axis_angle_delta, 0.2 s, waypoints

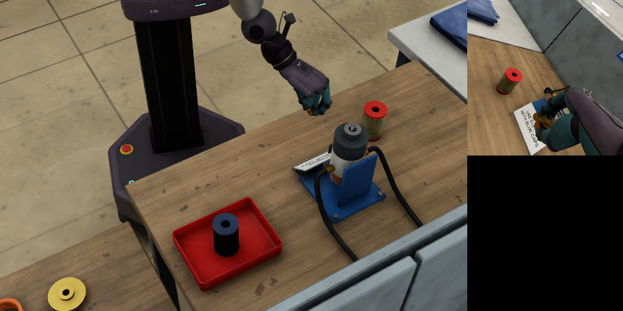R 507 281 151, 11 6 -99, 62 77 11, 12, tips 15 33 124, 24 60 126, 6 60 125, -10 43 56, -22 42 51. Camera 1494 -103 1238, -63 12 -77, 22 98 -2

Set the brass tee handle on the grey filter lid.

position: 1.1 0.4 1.9; rotation: -0.02 -0.09 1.00 6.5; gripper: 0.0; thumb: 0.1 1.5 -0.5; index: -0.2 -0.9 -0.3; middle: 0.0 -0.7 -0.3; ring: 0.0 0.0 0.0; little: 0.1 -0.1 0.1
